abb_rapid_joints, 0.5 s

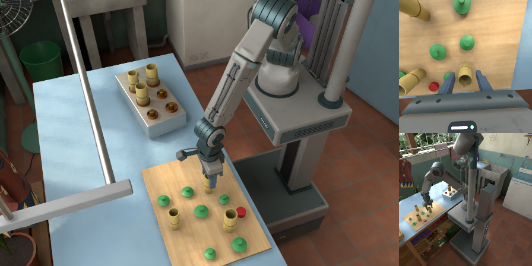R joints -49 39 -17 114 22 30 17, 435 270 880, -1 0 -100, 0 -100 0, 50. Torso joints 567. Base. Camera 712 947 1896, -23 -63 -74, -94 34 0
MoveAbsJ [-49.3,39.2,-17.0,113.8,22.0,30.4,16.6], vmax, fine, tool0;
g_MoveTo 49.9;
Set_torso [567.2];
Set_base [0.0,0.0,0.0];

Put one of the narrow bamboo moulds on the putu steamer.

MoveAbsJ [-49.3,39.2,-17.0,113.8,22.0,30.5,16.7], vmax, fine, tool0;
g_MoveTo 0.0;
